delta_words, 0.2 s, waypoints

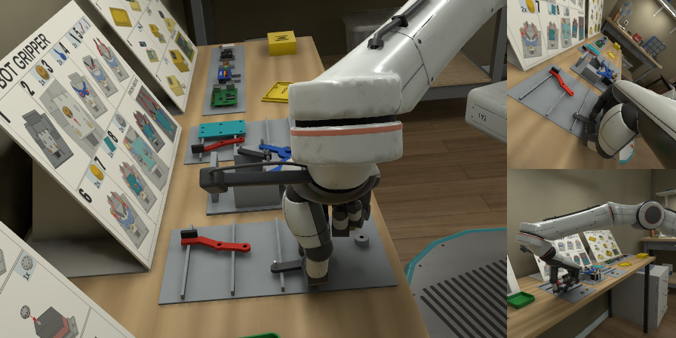R 33 444 526, 0 100 0, -2 0 100, 0, tips 24 52 155, 26 80 157, 9 62 98, -14 57 88, -30 56 79. Camera 1255, -4 50 87, 100 9 0

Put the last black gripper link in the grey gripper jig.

R right 0 tipaway 0t501508496i501492496m500500496r500501496l500501497
